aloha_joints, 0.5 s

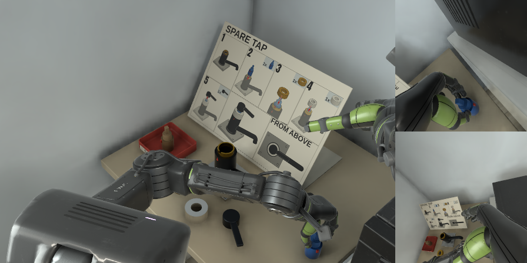R joints 105 13 -40 82 -98 91 -86, 456 64 492, -17 82 -55, 97 5 -22, 96, tips 15 -12 123, 21 106 124, 4 106 125, -13 107 122, -28 104 102. L joints 65 34 -62 105 41 -87 60, 543 115 60, 0 -5 -100, -100 -1 0, 28, tips 15 -25 124, 23 -68 126, 7 -68 125, -10 -41 66, -21 -39 60. Torso joints 322. Base. Camera -17 -296 983, 39 62 -68, 84 -54 -1
[1.136, 0.588, -1.084, 1.827, 0.717, -1.523, 1.054, 0.29, 0.015, -0.025, 0.124, 0.023, -0.068, 0.126, 0.007, -0.068, 0.125, -0.010, -0.041, 0.066, -0.021, -0.039, 0.060, 1.824, 0.225, -0.701, 1.426, -1.709, 1.582, -1.502, 1.00, 0.015, -0.012, 0.123, 0.021, 0.106, 0.124, 0.004, 0.106, 0.125, -0.013, 0.107, 0.122, -0.028, 0.104, 0.102, 0.322, 0.000, 0.000, 0.000]

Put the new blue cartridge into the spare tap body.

[1.132, 0.590, -1.084, 1.828, 0.714, -1.519, 1.054, 0.19, 0.015, -0.028, 0.125, 0.024, -0.063, 0.126, 0.007, -0.061, 0.126, -0.010, -0.041, 0.065, -0.022, -0.039, 0.059, 1.824, 0.225, -0.701, 1.426, -1.709, 1.582, -1.502, 1.00, 0.015, -0.012, 0.123, 0.021, 0.106, 0.124, 0.004, 0.106, 0.125, -0.013, 0.107, 0.122, -0.028, 0.104, 0.102, 0.322, 0.000, 0.000, 0.000]
